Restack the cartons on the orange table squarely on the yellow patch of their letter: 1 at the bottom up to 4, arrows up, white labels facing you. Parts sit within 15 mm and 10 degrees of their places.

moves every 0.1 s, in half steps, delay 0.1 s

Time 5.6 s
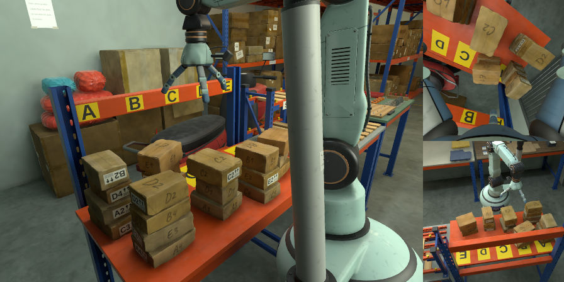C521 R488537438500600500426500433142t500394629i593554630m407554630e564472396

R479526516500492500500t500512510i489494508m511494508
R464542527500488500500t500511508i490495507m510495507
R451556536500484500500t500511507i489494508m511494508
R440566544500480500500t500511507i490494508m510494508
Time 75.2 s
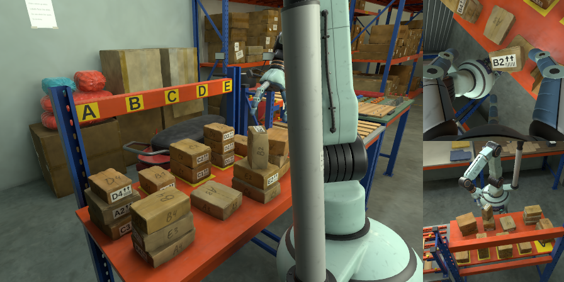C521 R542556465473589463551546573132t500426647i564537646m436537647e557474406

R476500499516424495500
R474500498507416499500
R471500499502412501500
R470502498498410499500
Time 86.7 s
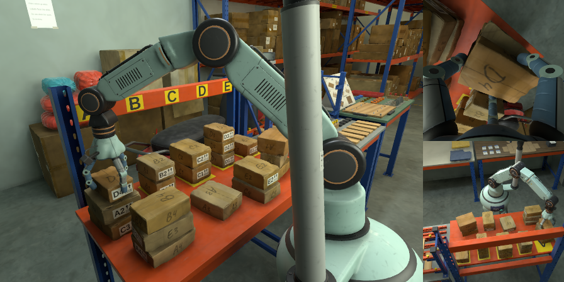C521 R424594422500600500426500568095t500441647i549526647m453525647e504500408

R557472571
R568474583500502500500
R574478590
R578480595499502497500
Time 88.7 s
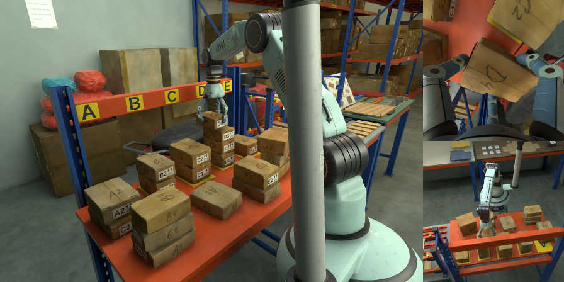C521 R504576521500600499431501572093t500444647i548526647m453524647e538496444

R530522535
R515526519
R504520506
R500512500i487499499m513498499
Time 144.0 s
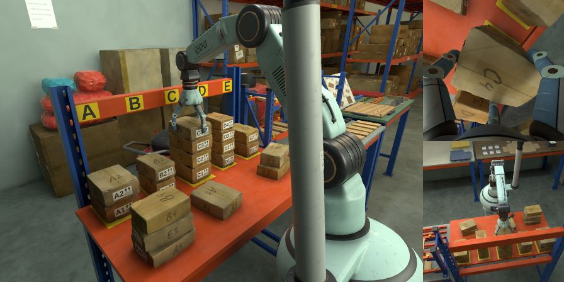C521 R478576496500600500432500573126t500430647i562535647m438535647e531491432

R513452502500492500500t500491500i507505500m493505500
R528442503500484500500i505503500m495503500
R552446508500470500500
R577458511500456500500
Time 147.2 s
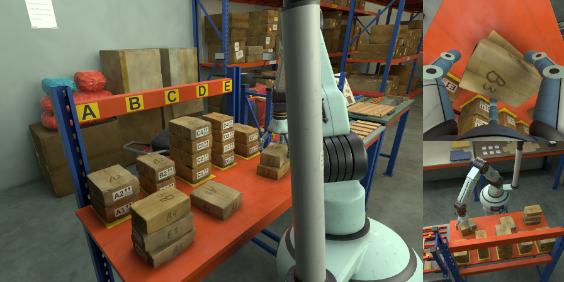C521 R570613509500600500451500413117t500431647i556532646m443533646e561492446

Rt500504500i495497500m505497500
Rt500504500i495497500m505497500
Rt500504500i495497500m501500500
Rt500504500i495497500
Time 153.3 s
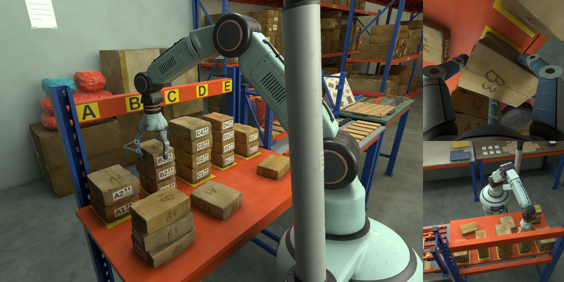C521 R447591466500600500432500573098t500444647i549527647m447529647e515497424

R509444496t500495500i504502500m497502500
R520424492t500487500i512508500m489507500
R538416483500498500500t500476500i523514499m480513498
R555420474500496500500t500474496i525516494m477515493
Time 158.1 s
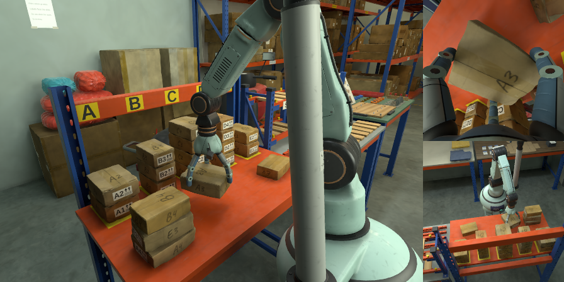C521 R492598441500600501406500534136t500424648i567538648m435537647e546476407

R440396499500444500500
R437408500498440499500i491493503
R429432503498434499500
R420454503499426502500
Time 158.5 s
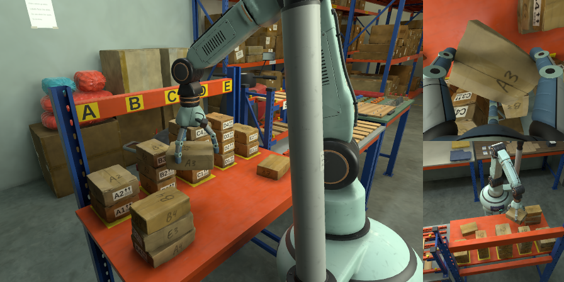C521 R478576441501600500400501490135t500424648i567538648m435537647e546476406

R412476501499418502500
R408492501500414500500
R406500500500412500500
R404500499499410502500
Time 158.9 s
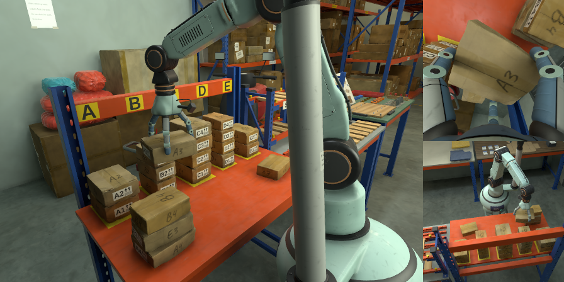C521 R459572441501600500426501433135t500424648i567538648m436536648e531482410

R403500501499408502500
R406502500499408502500
R406506500499410502500
R406512500501410503500
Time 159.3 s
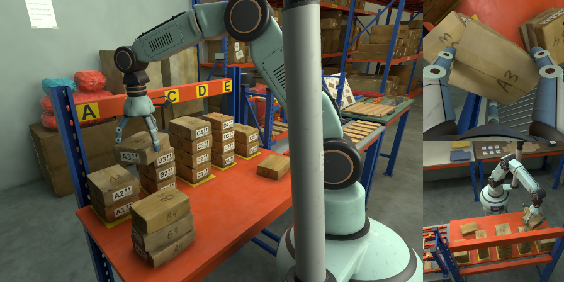C521 R438572441501600500487500401135t500424648i567538648m436536648e514493413

R410528502501412503500
R412544501499416502500
R426558501499430502500i491492503m510493502
R444566501501446503500
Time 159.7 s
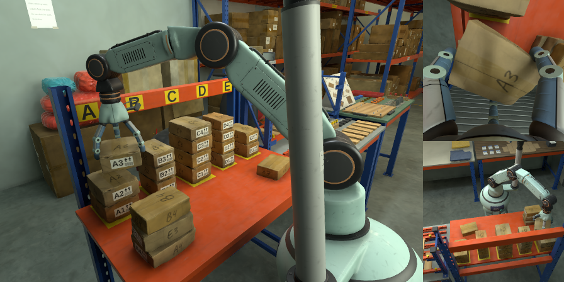C521 R418579441501600500549499413135t500424648i567537648m436536648e498509415

R464560500501464503500
R482546500499482502500
R493526501499494502500
R499512502502498501500
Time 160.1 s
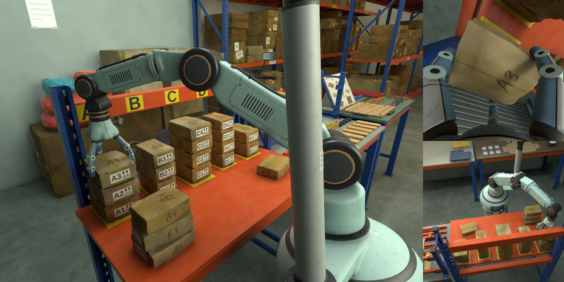C521 R411591441500600499568499427134t500424648i568536648m436536648e493517416

Ri489495503m509494502
hold
R500504500
hold
hold
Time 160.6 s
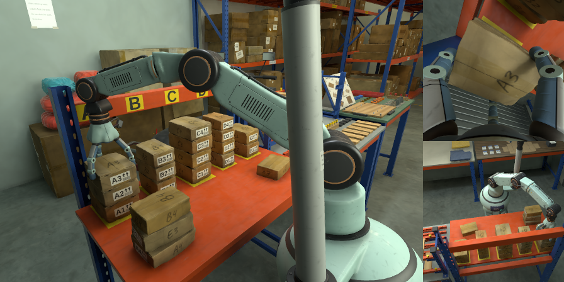C521 R411592441500600500568500427134t500424648i567537648m435535647e493516416

hold
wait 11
Rt500505502i494496502m507497502
R500500500t500501500i499499500m502499500
R500486500t500499500i501501500m499501500
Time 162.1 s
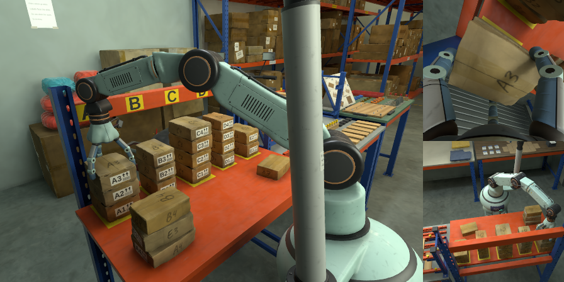C521 R411592441500600500568500427135t500424648i567537648m435536647e493516416

R502470496500502500500t500497500i503502500m497502500
R512454488500510500500t500493499i505504498m493504499
R527446478500522500500t500493498i506505497m493505498
R548450461500542500500t500495498i503503498
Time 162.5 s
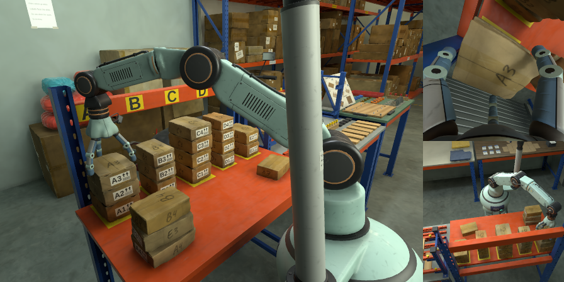C521 R413585439500600500564500423142t500418647i572540647m430539646e497510414

R567462446498558499500m498503499
R586478431498572499500
R597494421501582498500i500501500
R603504419501586498500
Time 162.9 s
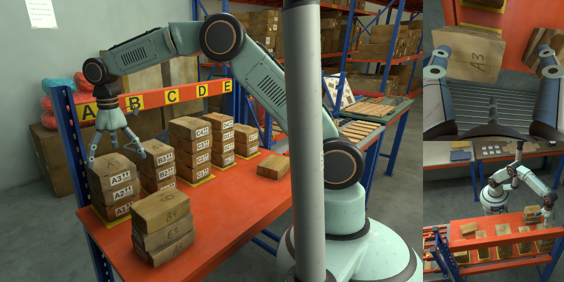C521 R429578427499600500522500403142t500415645i574542645m427542645e513492407

R604512417498588499500
R601520418498586499500
R596526423498582499500
R582530434499570497500
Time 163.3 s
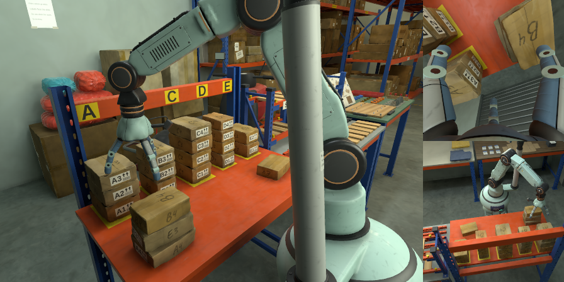C521 R452581409499600501458500409142t500415645i574543645m427543645e531480402

R563532449499556497500
R541530467498538499500
R523522480498520499500
R509510491498508499500
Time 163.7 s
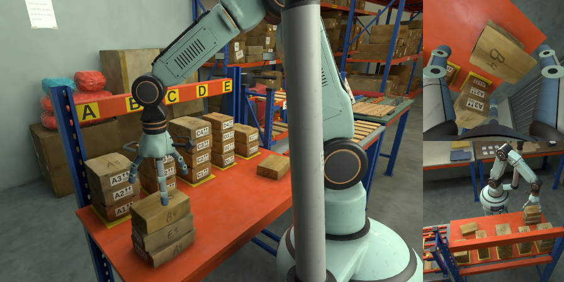C521 R464588399499600501428500430142t500415645i574543645m427543645e536478400

hold
hold
R504512497t500507502i494497502m504497502
R507526495
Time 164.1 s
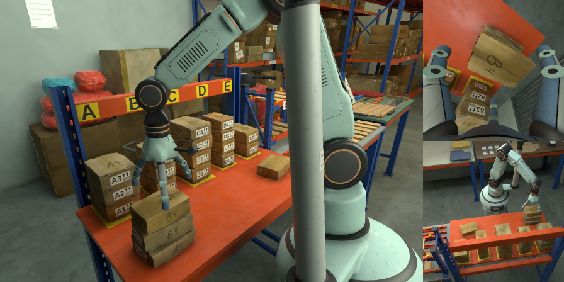C521 R465589399500600500427500432142t500415645i574543645m427543645e536478400

R507538495500502500500t500506501
R506546496t500502500i495497500m505497500
R503542499t500503500
R502530501i497498500m504498500
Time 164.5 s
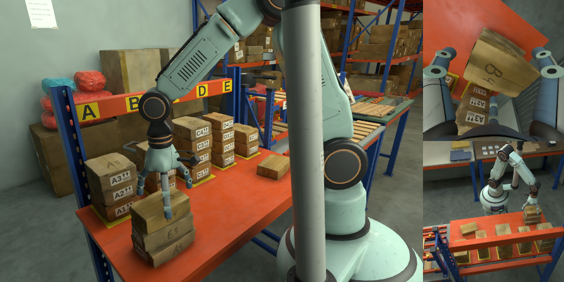C521 R466598398500600500426500433138t500423647i566538647m433539647e532480400

R500516500t500503500i496498500m504498500
Rt500503500i496497500m504498500
Rm504498500
Rt500503500i497498500m504498500
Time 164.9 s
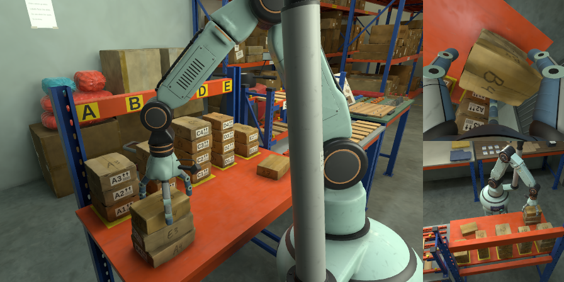C521 R466601398500600500426500432127t500427647i561535647m438535647e530480400

Rt500503500i496498500m504498500
Rt500503500i496498500m504498500
Rt500503500i496498500m504498500
Rt500503500i496498500m504498500
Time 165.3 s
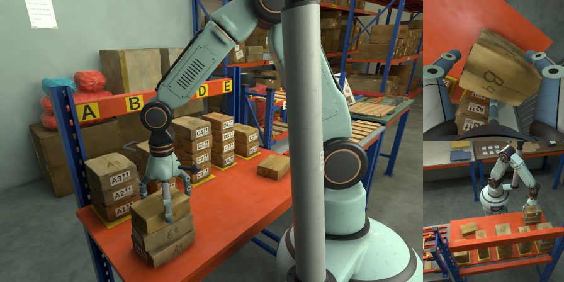C521 R466601398500600500426500432117t500431647i557533647m443533647e530480400

Rt500503500i496498500m504498500
Rt500503499i496498500m504497500
Rt500504499i496498500m504497500
Rt500504500i496497500m504497500
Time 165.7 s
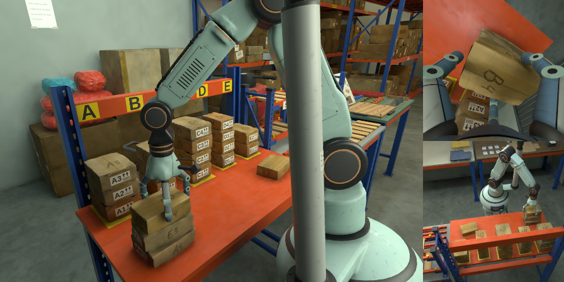C521 R466601398500600500426500432108t500436647i552530647m447530647e530480400

Rt500504500i496497500m505498500
Rt500504500i501500500m500501500
Rt500504500i501501500m500501500
Rt500504500
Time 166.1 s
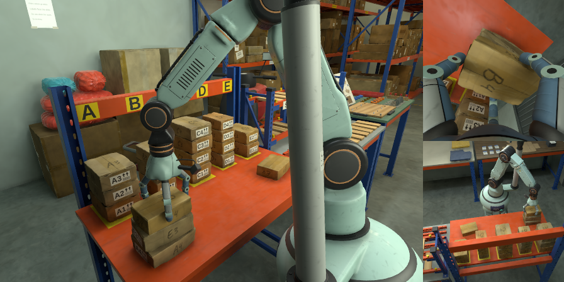C521 R466601398500600500426500432104t500441647i552530647m448530646e530480400

Rt500499500i499500500m501499500
Rt500502500i494497500m507496500
Rt500506500i489494500m511494500
Rt500509500i487493500m513493500
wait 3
R499486506500504500500
R495472515500510500500
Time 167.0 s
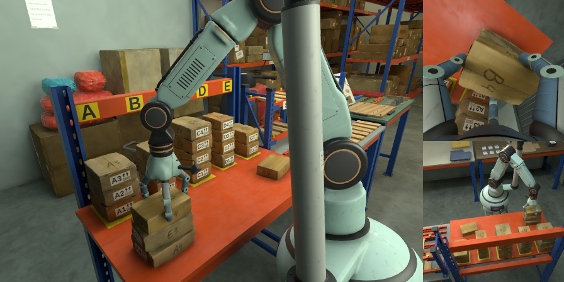C521 R466600398500600500426500433100t500442647i550528647m450529646e531480400

R490456533500522500500
R484440555500534500500
R480430577500548500500
R475426595500560500500
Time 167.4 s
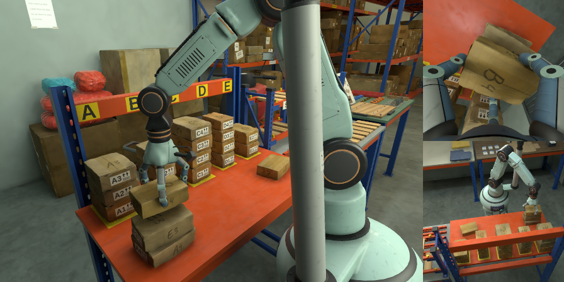C521 R463589407500600500414500449100t500442647i550528647m450529646e535479402

R471434604500568500500
R469446612500574500500
R467460615503576499500
R467472620503578499500
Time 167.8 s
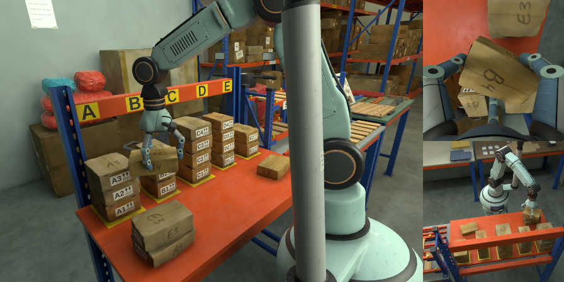C521 R457576430500600499400500500100t500442647i550528647m450529646e532481408

R466484622502578501500
R467494620502578501500
R473508600502566501500
R478518581502552501500
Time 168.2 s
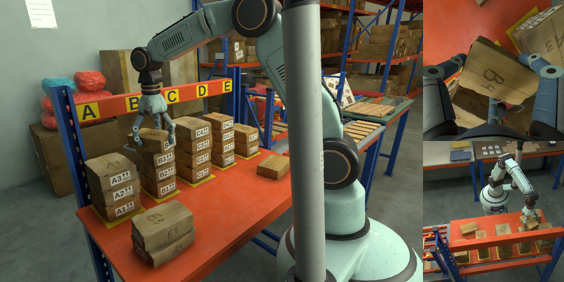C521 R449573456500600499417501556100t500442647i550528647m450529646e522490419

R486524551502534501500
R493528528502518501500
R496522512502508501500
R499512502
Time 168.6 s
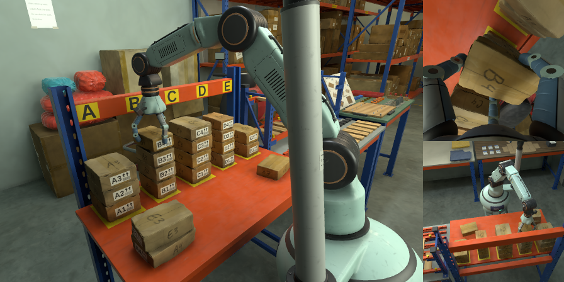C521 R447578466500600499432501573100t500442647i550528647m450529646e518494423

hold
hold
R500502500
hold
Rt500506500i491496500m509495500
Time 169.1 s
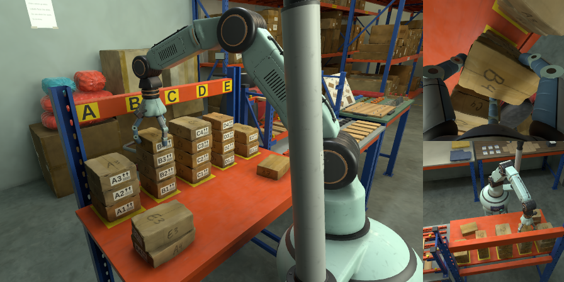C521 R447579466500600500432500573100t500442646i551529647m449529646e518494423

Rt500502500i497499500m503498500
R500498500t500499500i501501500m499501500
R500484500t500497500i503501500m497502500
R499468497t500495500i504502500m496502500
R501452485500508500500t500484500i514509500m486509500
R504444469500522500500t500482500i516510500m484510500
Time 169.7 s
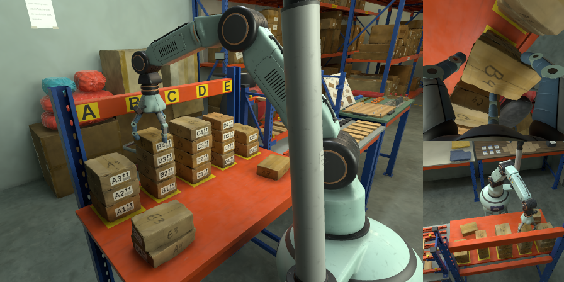C521 R447573465500600500434500575115t500434647i557532647m443532647e519493422

R508448444500540500500t500486500
R513464419500556500500t500493500
R516492396500572500500
R516518383500582500500t500501500
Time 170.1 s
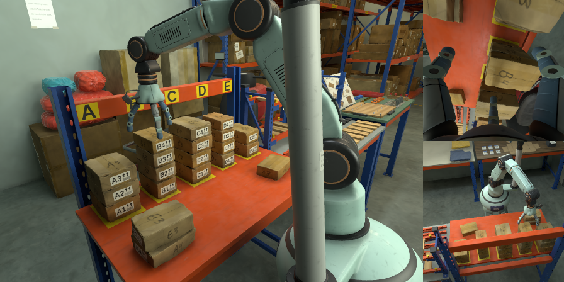C521 R449566448499600501470499595142t500419647i569540646m430540646e527485413

R517540381498582499500t500501500
R518554384498582499500
R518564388498580499500
R517570390499578502500
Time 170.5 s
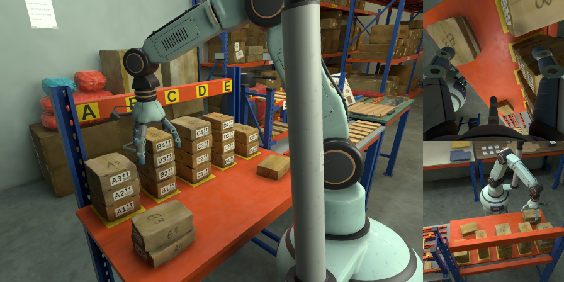C521 R454577423500600501530499595142t500420647i569540647m430540646e531481405

R515576394499576502500
R515578398497572501500
R514574413498560499500
R511564432498548499500
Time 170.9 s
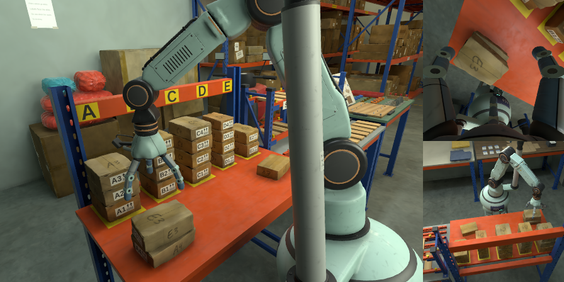C521 R457593401500600501574499568142t500420647i569540647m430540646e528482401

R506548456497532501500
R503532477499518502500
R502516492500508500500
hold
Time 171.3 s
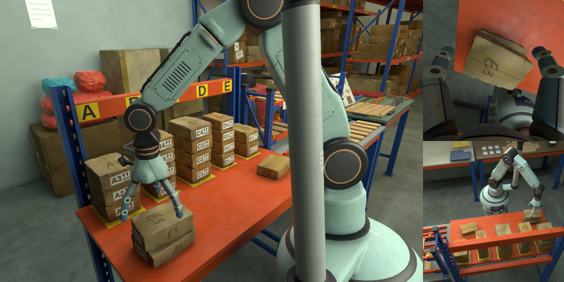C521 R458601395500600500584500554142t500420647i569540647m430540646e524483399

R500500500
hold
R500502500t500505500i495498500m505497500
R502510496500494500500
R504524493500488500500t500504500i496498500m504497500
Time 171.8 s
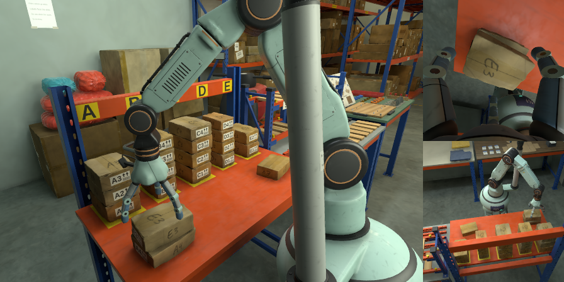C521 R458602394500600500583500556135t500424647i565538647m435538647e523484399

R504538493500490500500t500503500i496497500m504498500
R504546493500492500500i496497500m504498500
R502542496t500502500i496498500m504498500
R501530498t500503500i496498500m504498500
